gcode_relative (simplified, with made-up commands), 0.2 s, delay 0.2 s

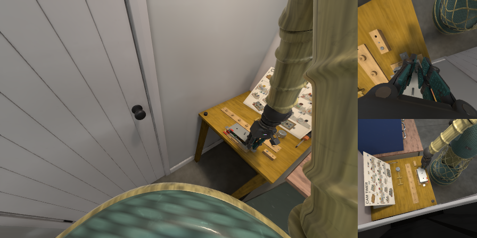R 536 -304 870, -1 0 -100, -7 100 0, 15. Camera 129 13 1414, 69 12 -72, 17 -98 0

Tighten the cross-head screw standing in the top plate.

G91 G1 X1.9 Y-4.7 Z1.3 A0.0 B0.0 C18.9 S15.4
